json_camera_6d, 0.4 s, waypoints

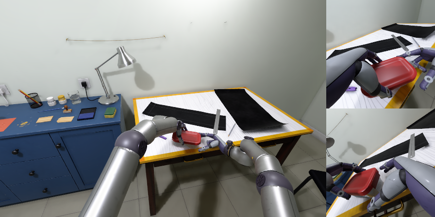R 227 203 932, -92 18 35, 21 -53 82, 106, tips 17 -12 136, 28 115 137, 6 116 138, -11 31 88. L 122 167 935, 43 77 46, -22 59 -78, 91, tips 16 1 137, 28 -107 138, 5 -106 138, -17 -106 134. Camera 1464, 0 -84 -55
{"right": {"position": [0.227, 0.203, 0.932], "rotation": [-0.335, -0.829, -0.448, 0.214, -0.530, 0.821], "gripper": 0.106, "thumb": [0.017, -0.012, 0.136], "index": [0.028, 0.115, 0.137], "middle": [0.006, 0.116, 0.138], "ring": [-0.011, 0.031, 0.088]}, "left": {"position": [0.122, 0.167, 0.935], "rotation": [0.875, -0.237, -0.422, -0.216, 0.590, -0.778], "gripper": 0.091, "thumb": [0.016, 0.001, 0.137], "index": [0.028, -0.107, 0.138], "middle": [0.005, -0.106, 0.138], "ring": [-0.017, -0.106, 0.134]}}

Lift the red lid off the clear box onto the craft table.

{"right": {"position": [0.190, 0.203, 0.944], "rotation": [-0.334, -0.831, -0.445, 0.223, -0.528, 0.819], "gripper": 0.106, "thumb": [0.016, -0.012, 0.136], "index": [0.028, 0.115, 0.137], "middle": [0.006, 0.116, 0.138], "ring": [-0.011, 0.031, 0.089]}, "left": {"position": [0.122, 0.167, 0.935], "rotation": [0.875, -0.237, -0.423, -0.216, 0.590, -0.778], "gripper": 0.077, "thumb": [0.017, -0.047, 0.131], "index": [0.026, -0.079, 0.139], "middle": [0.005, -0.091, 0.137], "ring": [-0.016, -0.098, 0.135]}}
